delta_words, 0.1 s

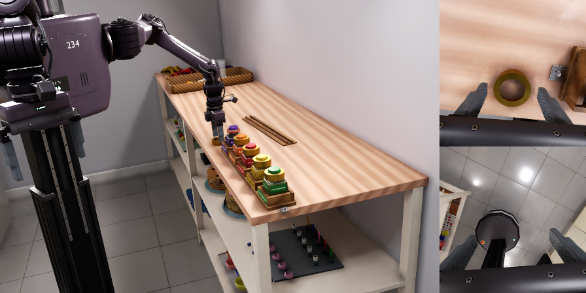R -341 279 715, 0 100 0, -70 0 -71, 110. L -66 607 1668, 0 100 0, 30 0 -95, 76. Base. Camera 639, -4 36 93, 100 10 0

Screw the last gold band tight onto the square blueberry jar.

R right 0 L down 12 tipaway 0 B500500500
